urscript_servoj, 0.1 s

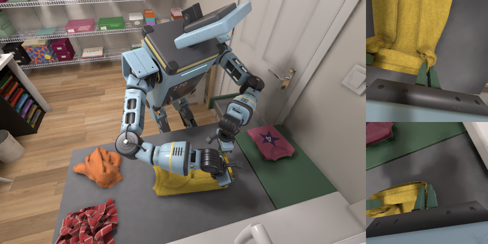R joints 91 41 -69 90 -102 60 -16, 611 -156 830, 29 46 -84, 85 -52 1, 5. L joints 103 -3 -84 74 74 -91 -45, 488 -88 831, -1 -2 -100, -85 52 0, 6. Torso joints 389. Base. Camera 743 -530 1553, -54 43 -73, 62 78 0
servoj([1.5864, 0.7137, -1.2036, 1.5646, -1.7806, 1.0519, -0.2855]) # right
rq_move(244) # right
servoj([1.7996, -0.0474, -1.4670, 1.3002, 1.2975, -1.5928, -0.7885]) # left
rq_move(242) # left
set_torso([0.389])
set_base([0.000, 0.000, 0.0000])

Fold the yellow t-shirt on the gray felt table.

servoj([1.5852, 0.7155, -1.2035, 1.5676, -1.7825, 1.0500, -0.2831]) # right
rq_move(255) # right
servoj([1.8001, -0.0488, -1.4674, 1.3011, 1.2969, -1.5937, -0.7858]) # left
rq_move(255) # left
set_base([-0.012, -0.019, 0.0000])
